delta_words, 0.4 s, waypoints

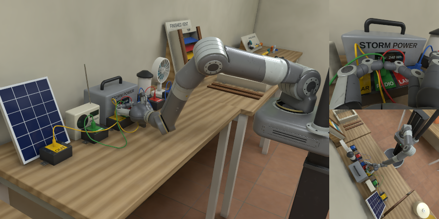R -146 558 1411, -70 4 71, 71 -4 70, 0, tips 0 -15 155, 30 120 161, 0 8 154, -30 119 161. Base. Camera 646, 3 37 93, 100 -9 0

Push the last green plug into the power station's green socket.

R left 2 down 1 away 1 tipaway 0 open 20t500492504i500505496m500511507r500505496 B500500500
